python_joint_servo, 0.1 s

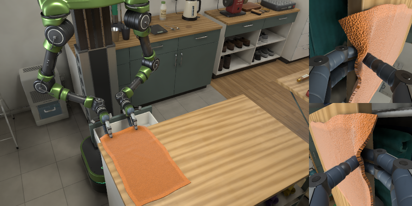R joints -57 -32 106 -104 -60 -68, 382 -99 812, 80 -1 -59, -59 1 -80, 0, tips 0 -8 144, 12 8 145, -12 9 145. L joints -63 -28 103 -103 -65 -71, 384 62 811, 81 -1 -58, 58 -1 81, 1, tips 0 10 144, 12 -8 146, -12 -7 146. Torso joints 617. Base. Camera 1425 -376 1901, -69 37 -62, 46 89 2
right.servo_j([-0.997, -0.565, 1.843, -1.820, -1.055, -1.193])
right.gripper.move(0.000)
right.move_thumb(0.000, -0.008, 0.144)
right.move_index(0.012, 0.008, 0.145)
right.move_middle(-0.012, 0.009, 0.145)
left.servo_j([-1.095, -0.492, 1.793, -1.791, -1.126, -1.231])
left.gripper.move(0.001)
left.move_thumb(0.000, 0.010, 0.144)
left.move_index(0.012, -0.008, 0.146)
left.move_middle(-0.012, -0.007, 0.146)
torso.move(0.617)
base.move(0.000, 0.000, 0.000)

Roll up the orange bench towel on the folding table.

right.servo_j([-0.999, -0.565, 1.842, -1.819, -1.058, -1.193])
right.move_thumb(0.000, -0.004, 0.142)
right.move_index(0.012, 0.005, 0.145)
right.move_middle(-0.012, 0.005, 0.144)
left.servo_j([-1.093, -0.491, 1.792, -1.792, -1.124, -1.230])
left.gripper.move(0.000)
left.move_thumb(0.000, 0.007, 0.144)
left.move_index(0.012, -0.004, 0.146)
left.move_middle(-0.012, -0.005, 0.145)
